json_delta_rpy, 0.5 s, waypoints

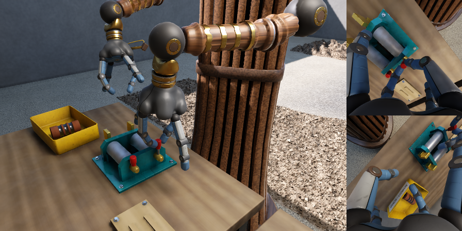R 265 -375 160, 32 24 -92, 86 -48 18, 50, tips 0 -35 179, 146 0 158, 0 35 179, -144 0 159. L 458 -129 106, -6 -14 -99, -87 49 -2, 10, tips 0 14 177, 115 0 177, 0 -15 178, -116 0 177. Base. Camera 984 136 482, -82 -34 -45, -38 92 -1

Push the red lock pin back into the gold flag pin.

{"right": {"position": {"x": -0.2, "y": 0.1, "z": 0.1}, "thumb": {"thumb_x": 0.0, "thumb_y": 0.3, "thumb_z": 0.3}, "index": {"index_x": -0.3, "index_y": 0.0, "index_z": 0.3}, "middle": {"middle_x": -0.1, "middle_y": 0.7, "middle_z": -0.6}, "ring": {"ring_x": -2.5, "ring_y": 0.0, "ring_z": -2.4}}, "left": {"position": {"x": 0.2, "y": -0.4, "z": -14.6}, "grip": 0.00, "thumb": {"thumb_x": 0.0, "thumb_y": -30.2, "thumb_z": -22.1}, "index": {"index_x": -0.1, "index_y": 0.0, "index_z": 0.1}, "middle": {"middle_x": 0.3, "middle_y": 47.9, "middle_z": -45.8}, "ring": {"ring_x": 0.1, "ring_y": 0.0, "ring_z": 0.1}}, "base": {"forward": 0.2, "left": 0.0, "turn_left": 0.0}}
